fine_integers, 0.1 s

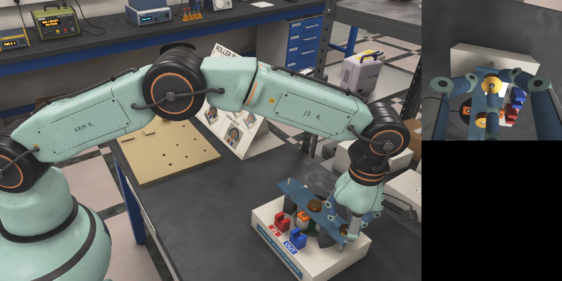R 404 -535 136, 0 0 -100, -81 59 0, 24, tips 0 -19 146, 19 8 147, -17 12 146. Base. Camera -112 -650 691, 58 58 -58, 70 -72 -3
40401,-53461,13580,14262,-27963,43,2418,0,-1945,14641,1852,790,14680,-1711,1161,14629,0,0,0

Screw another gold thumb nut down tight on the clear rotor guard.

40409,-53361,13780,16530,-26688,46,3032,0,-2345,14641,2153,1090,14680,-2111,1361,14629,9,17,5
